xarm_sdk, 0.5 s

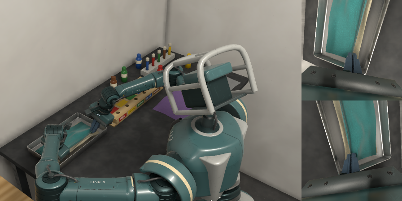R 567 -40 32, 34 19 -92, 94 -2 34, 2. L 576 176 33, 33 -21 -92, -94 2 -35, 2. Base. Camera -256 798 1031, 43 -69 -58, -83 -55 4
right.set_servo_cartesian([567.0, -40.0, 31.6, 159.6, -10.8, 92.9])
right.set_gripper_position(17)
left.set_servo_cartesian([575.7, 175.6, 33.0, -159.4, -11.2, -95.4])
left.set_gripper_position(17)
base.move(0.0, 0.0, 0.0)

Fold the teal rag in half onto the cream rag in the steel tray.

right.set_servo_cartesian([565.4, -41.0, 30.3, 159.7, -10.5, 92.8])
right.set_gripper_position(0)
left.set_servo_cartesian([574.2, 176.7, 31.9, -159.5, -11.0, -95.3])
left.set_gripper_position(0)
base.move(-0.1, -0.1, 0.0)
